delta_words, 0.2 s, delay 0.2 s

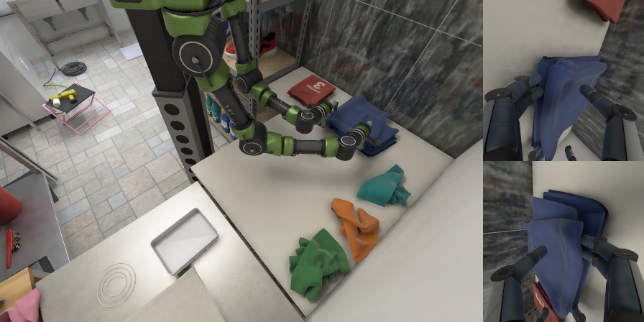R 530 771 659, 59 67 45, -39 72 -57, 50, tips 0 -34 145, 12 33 146, -12 33 147. L 413 780 797, 59 68 44, 47 -73 49, 57, tips 0 34 145, 12 -41 147, -12 -39 148. Base. Camera 1710, -2 82 57, 100 2 0

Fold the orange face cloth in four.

R left 29 up 13 near 22 tipnear 1 tipleft 1 open 1t500499500i500501500m500500500 L left 30 up 13 near 21 tipnear 1 tipleft 1 close 6t500500500i500507499m500506499 B500500500
